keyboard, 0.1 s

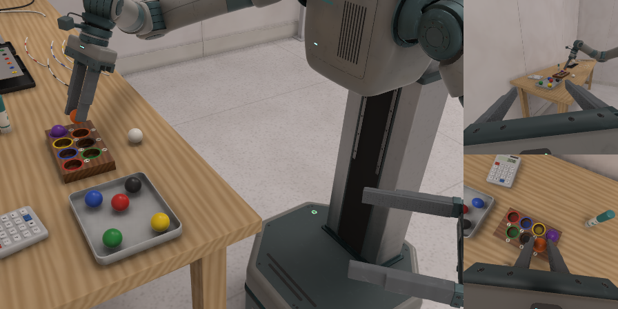R -354 530 935, -30 90 -32, -73 0 68, 33. L 184 436 457, -94 7 34, 33 -8 94, 128. Camera 608, 1 57 82, 100 -1 0

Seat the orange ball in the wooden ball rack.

R> f11 x10
